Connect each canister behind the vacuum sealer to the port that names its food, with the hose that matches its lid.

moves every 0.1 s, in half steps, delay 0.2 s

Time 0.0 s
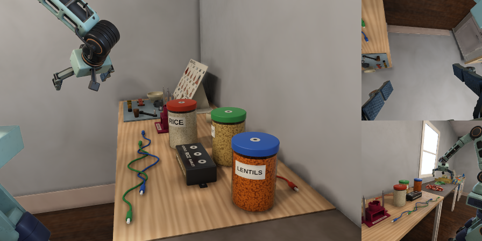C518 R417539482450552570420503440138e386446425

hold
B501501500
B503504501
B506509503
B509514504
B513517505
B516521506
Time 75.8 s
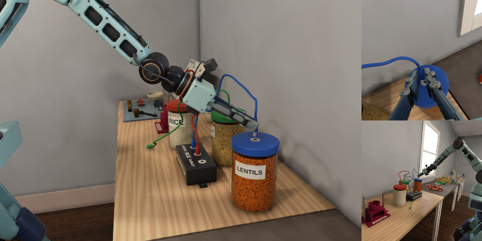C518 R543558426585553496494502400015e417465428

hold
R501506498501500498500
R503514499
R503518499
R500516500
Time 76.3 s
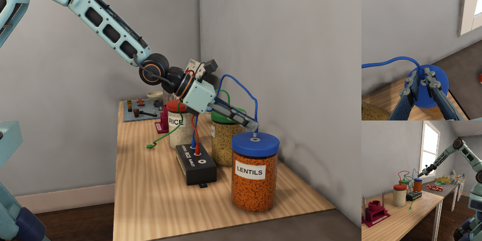C518 R543560425585552496494502400015e418466427

R499512502
R499512502
R500512500
hold
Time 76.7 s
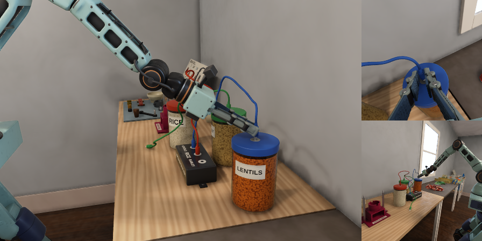C518 R543562425586551496494502400015e419467427

R500510500
hold
R500512500
R500522500500500504500
R497536501499500509500
R497546501500500512500
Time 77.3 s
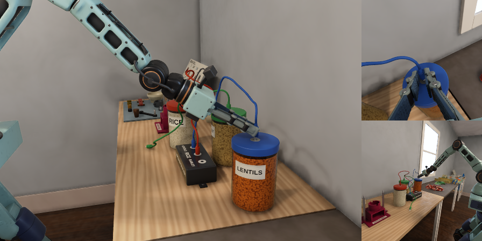C518 R543562425586551496494502400015e419467427

R496550500502500513500
R496556500502498513500
R495558501501498514500
R495558501
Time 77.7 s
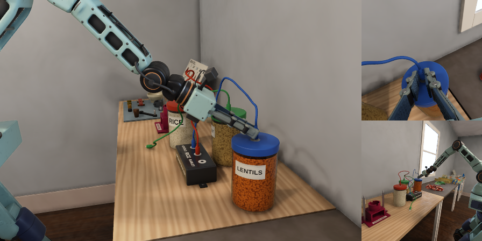C518 R543563425585552497495502400015e421468426

R495550501
R496538500501500510500
R496522500501500505500
R498508499501500503500
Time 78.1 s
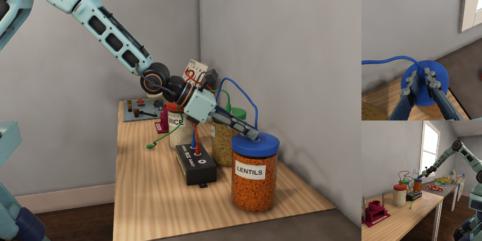C518 R543564425585552497495502400015e421469426

R500494500500502500500
R500490500
R500490500499500497500
hold
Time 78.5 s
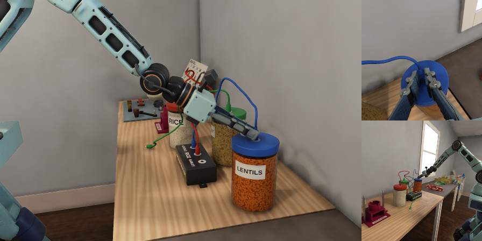C518 R543564425585552496494502400015e420468427

hold
R500494500501500498517
R501498498
R498502499500500500500
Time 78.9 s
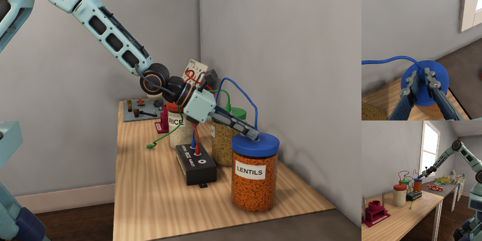C518 R543564425586552497495502400017e420468426

hold
hold
hold
R500502500
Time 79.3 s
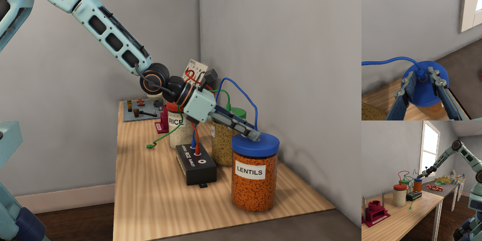C518 R543564425586552497495502400032e420468426

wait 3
R492498502500500500506
R480494507
R459488518504500505500
R442484531510502511500
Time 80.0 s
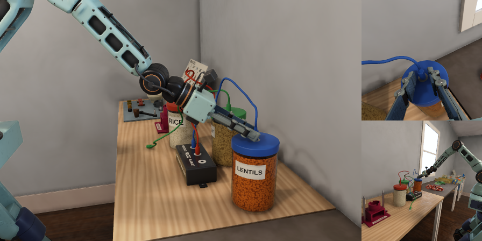C518 R542564426586552497495502400035e419467427

R428482546516504516500
R422484560521504524500
R421492569521504527500
R421498574522506529500
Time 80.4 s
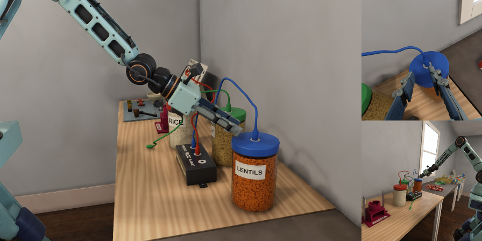C518 R528560434581559500492511401038e408457430

R425506579522508529500
R428510581522508529500
R430518582521508531500
R433520581519508530500
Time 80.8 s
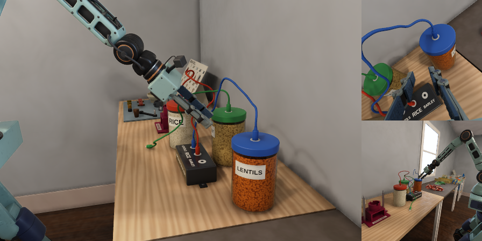C518 R512560450567574508484525404038e398451439

R436524583518510532500
R439528582518510532500
R444534581516510531500
R444536581514510532500
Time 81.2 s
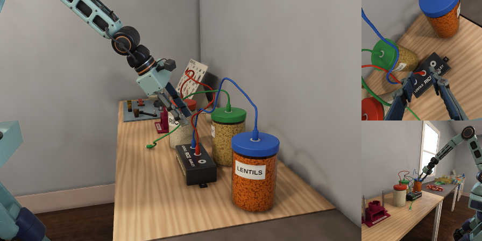C518 R497565468549586515470533410038e395451448

R446540582514512532500
R449542581514512532500
R450546580513512533500
R453548579511512532500
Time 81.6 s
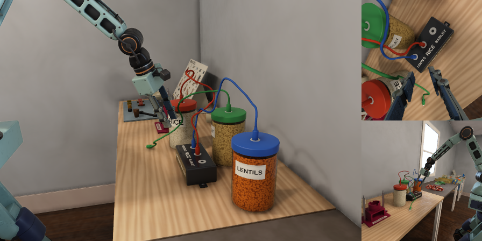C518 R485573485530593522455534418038e399455456

R455552578511512532500
R458556578510512534500
R459558576508512533500
R461560572507512532500
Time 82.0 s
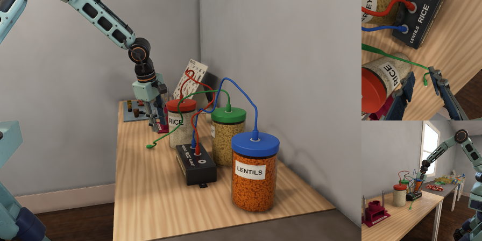C518 R475584503508596528440527425038e407464464

R468556560507512532500
R477550547506510529500
R487536529504508521500
R492522516503504511500
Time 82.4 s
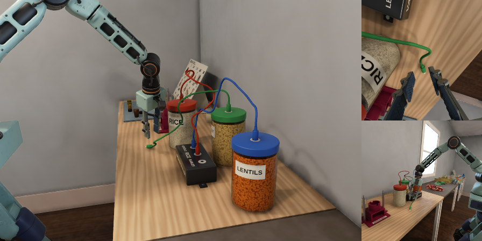C518 R467597517487594532428513432038e416477471

R496510507
hold
R500500500500500500500
hold
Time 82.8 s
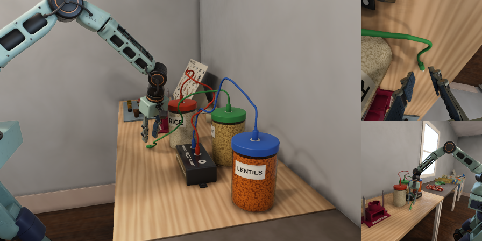C518 R466601521481592534425508434038e418480471

hold
R500506500500500500491
R502514501
R501524503
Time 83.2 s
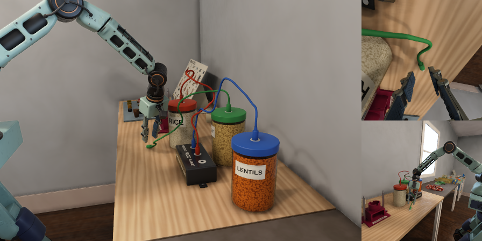C518 R466601521481592534425508434038e419481472

R499530506500498500500
R496530507
R494526506
R495518504e498508511
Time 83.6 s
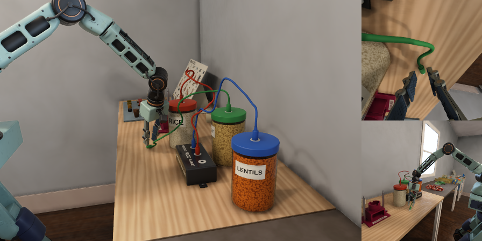C518 R466607522480592533426508433029e421484473

R496512502
hold
hold
R501500498500500500471
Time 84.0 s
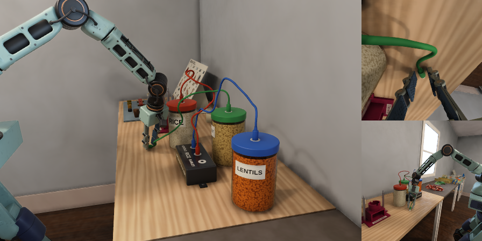C518 R465610523480592533426508433029e421486474

hold
R500500500
hold
hold
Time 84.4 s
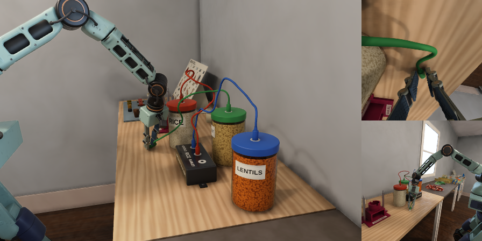C518 R465611522480592533426508433015e421486474

hold
hold
hold
hold
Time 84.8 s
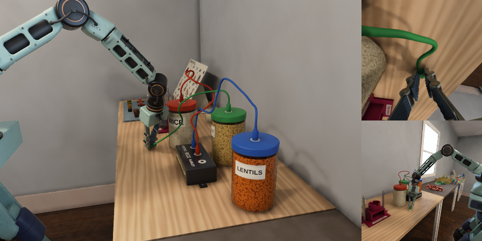C518 R465610522480592533426508433015e421486474

R499494497500498496500
R501486494501496491500
R505472484503488483500
R510462471504480474500
R519456453503476467500
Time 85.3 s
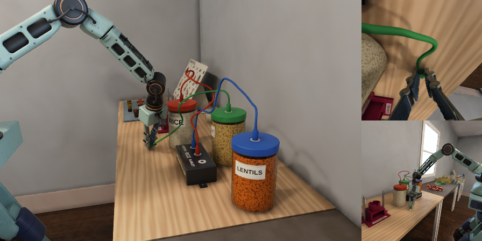C518 R465608521484593533428512431015e419481473

R525452438502474462500
R534454425500472461500
R539458419498472461500
R544466419497474463500
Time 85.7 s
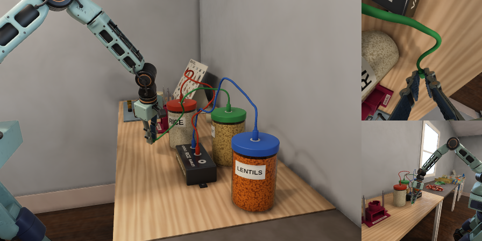C518 R470599510503594534448531420015e413468461

R547470418495474462500
R551472419491472460500
R555474421491474460500
R555480424489474461500
